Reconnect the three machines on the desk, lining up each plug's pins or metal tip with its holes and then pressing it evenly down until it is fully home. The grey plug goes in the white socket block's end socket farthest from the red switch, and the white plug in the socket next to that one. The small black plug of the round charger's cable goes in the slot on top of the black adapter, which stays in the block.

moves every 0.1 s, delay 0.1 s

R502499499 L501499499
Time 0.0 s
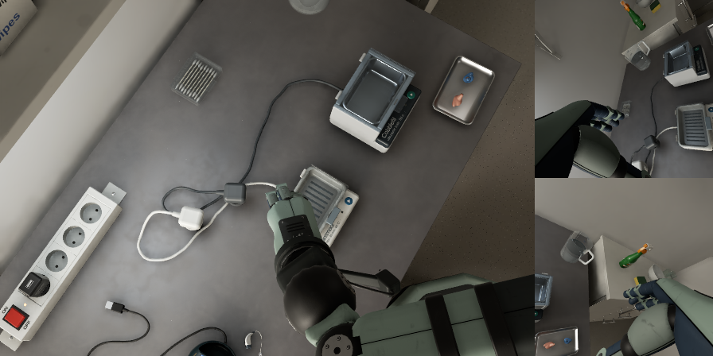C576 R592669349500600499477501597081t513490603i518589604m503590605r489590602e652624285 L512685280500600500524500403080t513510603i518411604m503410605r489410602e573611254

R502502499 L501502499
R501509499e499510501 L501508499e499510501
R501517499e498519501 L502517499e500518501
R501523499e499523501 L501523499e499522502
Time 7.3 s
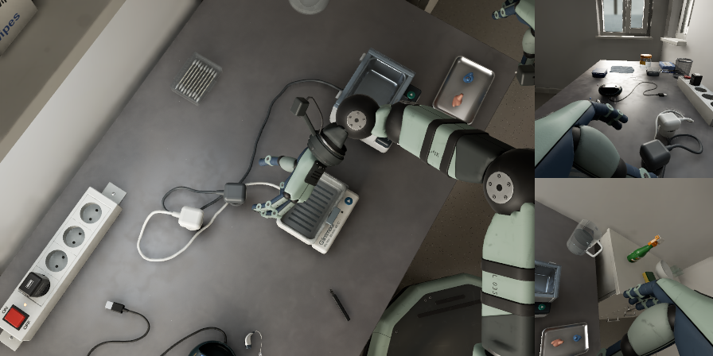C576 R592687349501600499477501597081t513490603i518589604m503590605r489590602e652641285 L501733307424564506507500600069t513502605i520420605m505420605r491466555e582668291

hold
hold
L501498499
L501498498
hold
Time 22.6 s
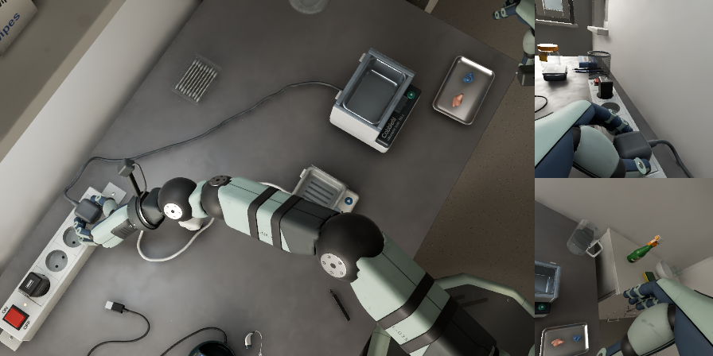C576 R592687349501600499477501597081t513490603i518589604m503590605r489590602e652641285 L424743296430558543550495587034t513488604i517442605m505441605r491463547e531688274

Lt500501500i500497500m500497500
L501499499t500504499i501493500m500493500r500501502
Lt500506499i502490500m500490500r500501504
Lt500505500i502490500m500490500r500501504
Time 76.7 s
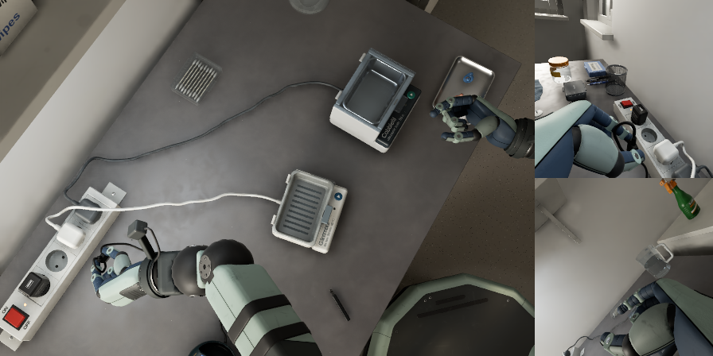C576 R572712327405494470470516594017t513518604i513561605m505536562r492534555e696715317 L434722269441561553557485581005t513476605i513453606m506462553r492464547e520656226

L466503463498494505500e498507519
L469505472498495504500e493515514
L472508483498497503500e489523511
L476511496e488527512
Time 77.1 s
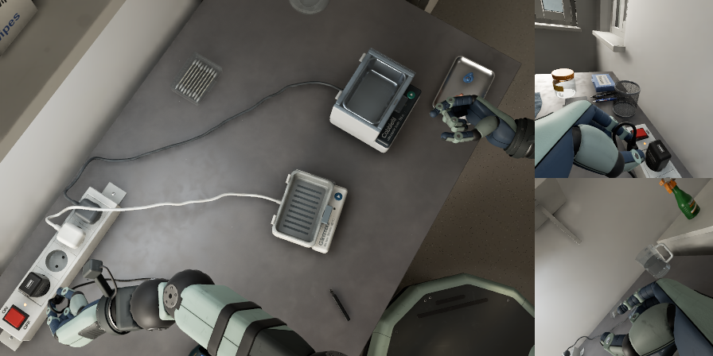C576 R572712327405494470470516594017t513518604i513561605m505536562r492534555e696714317 L418724255433558546551491585005t513476605i513453606m506462553r492464547e518661232

L482512506e489528511
L491507505e493519506
hold
L502498499
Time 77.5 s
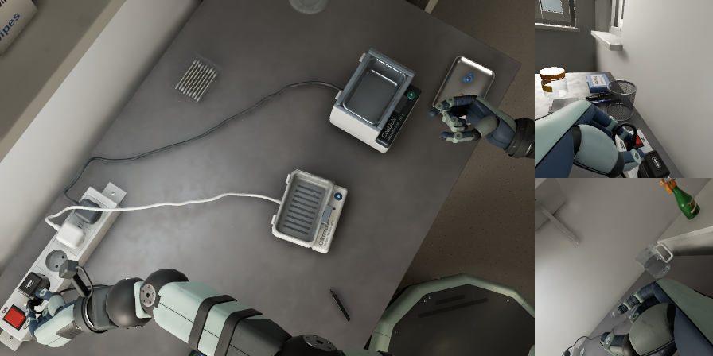C576 R572712327405494470470516594017t513518604i513561605m505536562r492534555e696715317 L411729256433558545551492586005t513476605i513453606m506462553r492464547e515668235

hold
L501499500500499500500
L500499500501499500500
L497499504503500500500
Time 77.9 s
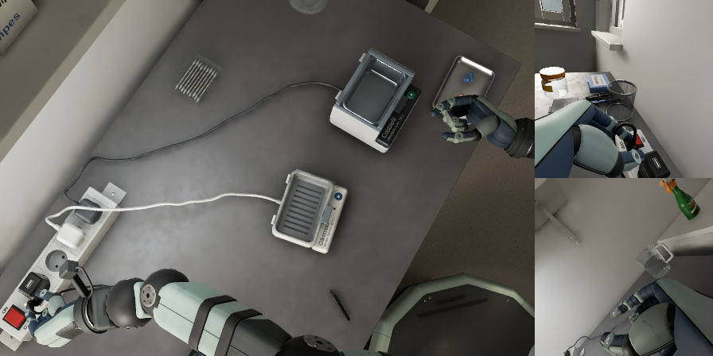C576 R572712327405494470470516594017t513518604i513561605m505536562r492534555e696715317 L411728256432558545550492586005t513476605i513453606m506462553r492464547e515669235

L494499508506500500500
L492499510507500500500
L491500510507500500500
L492500509506500500500
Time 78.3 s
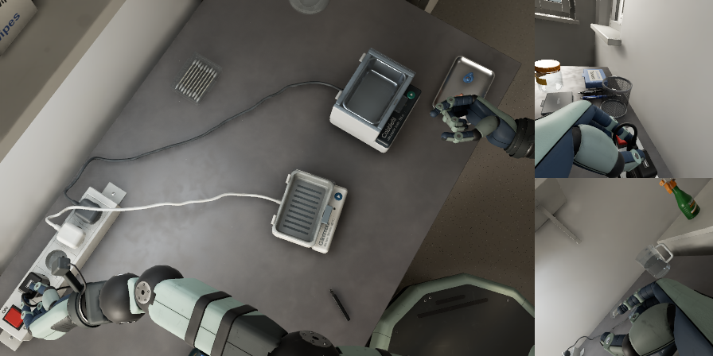C576 R572712327405494470470516594017t513518604i513561605m505536562r492534555e696715317 L408728260432554550550485585005t513476605i513453606m506462553r492464547e513673237

L494501508505500500500
L496501505
L498502501
L499501500
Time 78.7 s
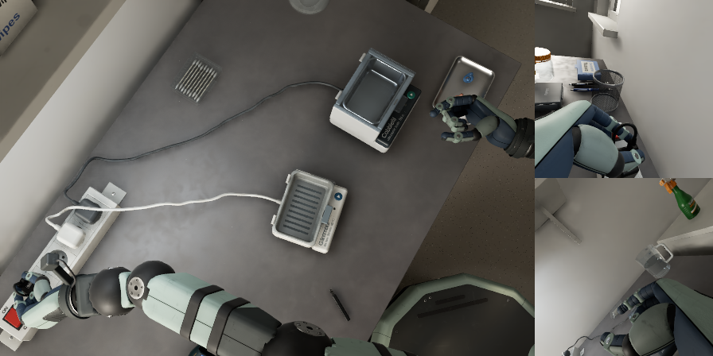C576 R572712327405494470470516594017t513518604i513561605m505536562r492534555e696715317 L405729263432552552550480584005t513476605i513453606m506462553r492464547e513678239

L501500499
hold
L502499499
hold
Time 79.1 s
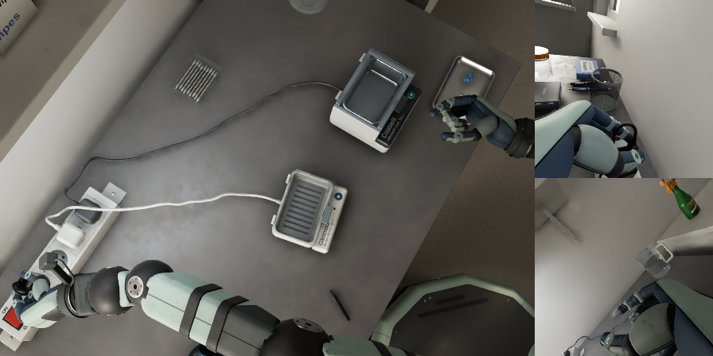C576 R572712327405494470470516594017t513518604i513561605m505536562r492534555e696715317 L404730263432552552550480584005t513476605i513453606m506462553r492464547e513678240

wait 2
L502498499
L502497499
L503497499
hold
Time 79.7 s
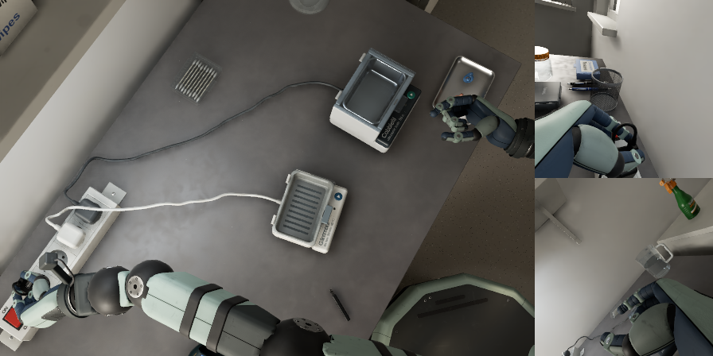C576 R572712327405494470470516594017t513518604i513561605m505536562r492534555e696715317 L404730263432552552550480584005t513476605i513453606m506462553r492464547e513678239

hold
hold
L502499499
L502501499
L502502499501500501500
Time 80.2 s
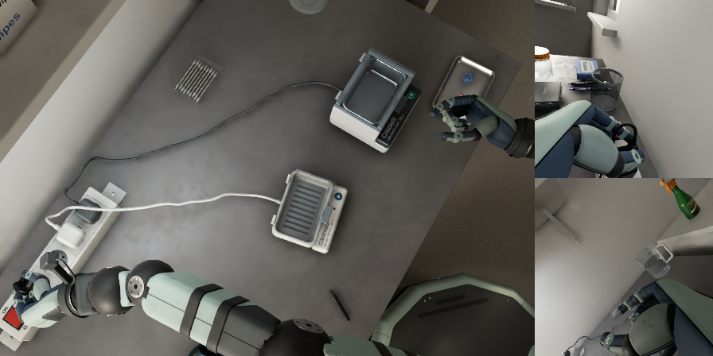C576 R572712327405494470470516594017t513518604i513561605m505536562r492534555e696715317 L405730263432552552550480584005t513476605i513453606m506462553r492464547e513678239

L501502499
L501501499
L502502498
hold
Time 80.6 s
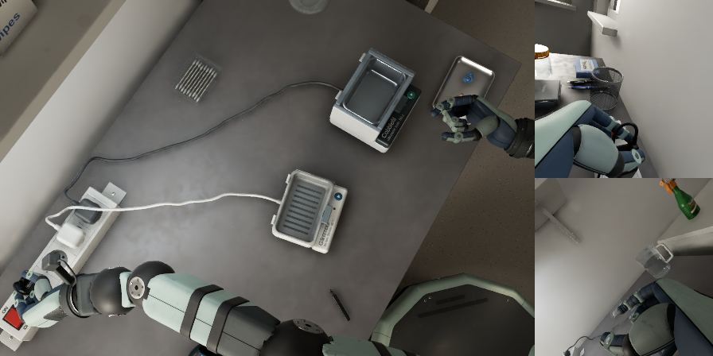C576 R572712327405494470470516594017t513518604i513561605m505536562r492534555e696715317 L405731263432550553551480584006t513476605i513453606m506462553r492464547e513679239

hold
hold
L502500499
L502499499
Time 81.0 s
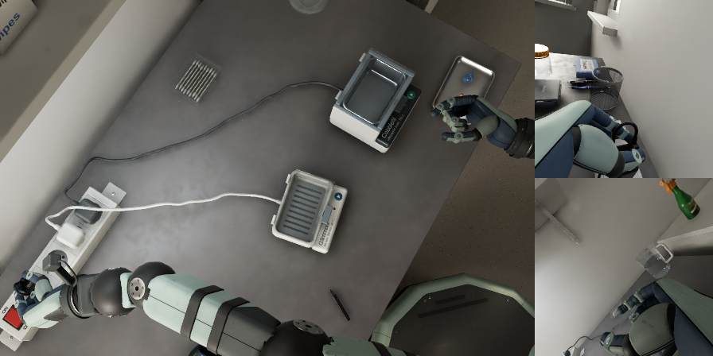C576 R572712327405494470470516594017t513518604i513561605m505536562r492534555e696715317 L405731263432550553551480584006t514476605i513453606m506462553r492464547e513679239

L503498498
hold
L503499498
L503499498
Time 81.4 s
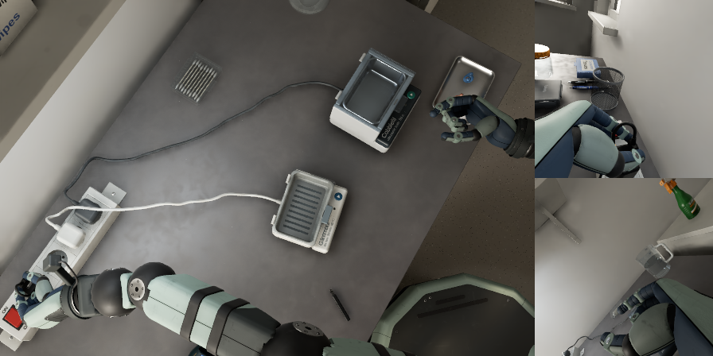C576 R572712327405494470470516594017t513518604i513561605m505536562r492534555e696715317 L405731263432551553550480584006t513476605i513453606m506462553r492464547e513678238

L503499497
L503500497
L503500497499500501500
L502499497497500501500
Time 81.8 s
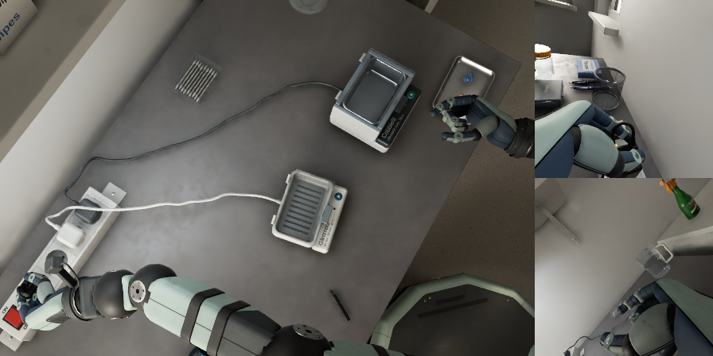C576 R572712327405494470470516594017t513518604i513561605m505536562r492534555e696715317 L406731262432551553551481584006t513476605i513453606m506462553r492464547e513677238

L501499498495500500500
L499499498494500500500
L499499498494500500500
L500499498494500500500
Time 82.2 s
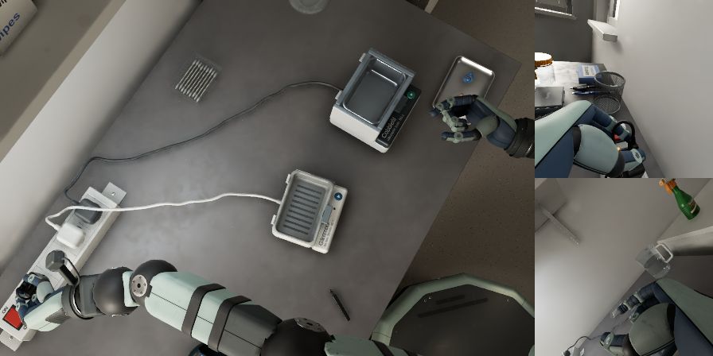C576 R572712327405494470470516594017t513518604i513561605m505536562r492534555e696715317 L405731262432555549551488585006t515476605i513453606m506462553r492464547e513678240

L500500499495500499500
L500501501497500499500
L501502501497500498500
L501502501497500498500
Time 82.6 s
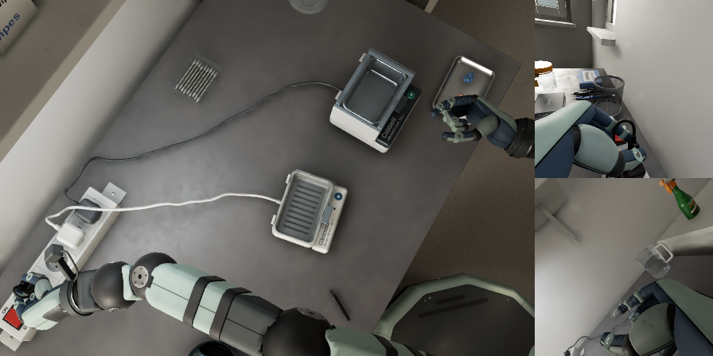C576 R572712327405494470470516594017t513518604i513561605m505536562r492534555e696715317 L405731262433558545551492586005t516476605i513453606m506462553r492464547e513680243

L501504502
L501505501
L501505500500500499500
hold
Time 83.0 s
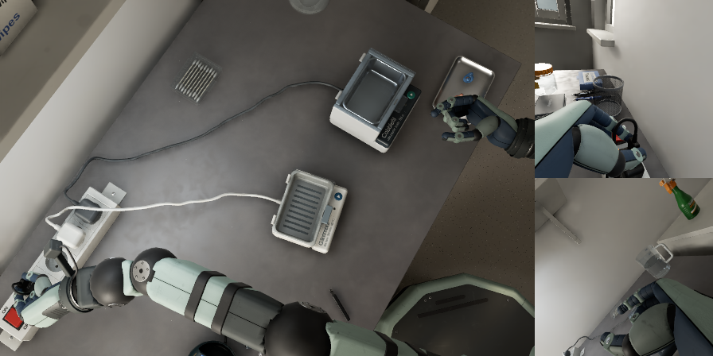C576 R572712327405494470470516594017t513518604i513561605m505536562r492534555e696715317 L405731263433559544550493586005t516476605i513453606m506462553r492464547e514682245

hold
L501502499500502499500
L501500498500503499500
L501500497500504499500
